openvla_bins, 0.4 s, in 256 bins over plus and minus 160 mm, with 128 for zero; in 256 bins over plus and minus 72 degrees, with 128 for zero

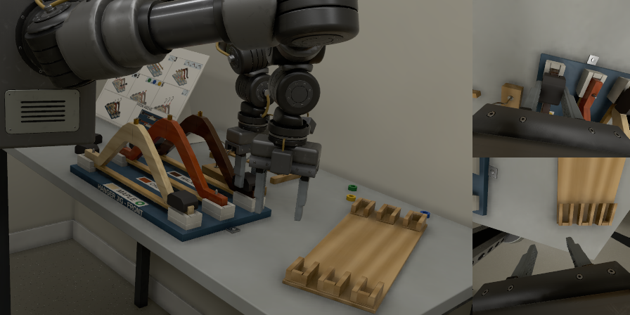R 73 88 1049, -9 95 30, 96 16 -22, 58. L 24 50 1368, -9 95 31, -74 14 -66, 37. Base. Camera 1359, 9 -95 -30

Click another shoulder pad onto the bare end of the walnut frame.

128 128 128 128 128 128 134 128 130 129 128 128 128 1 128 128 128
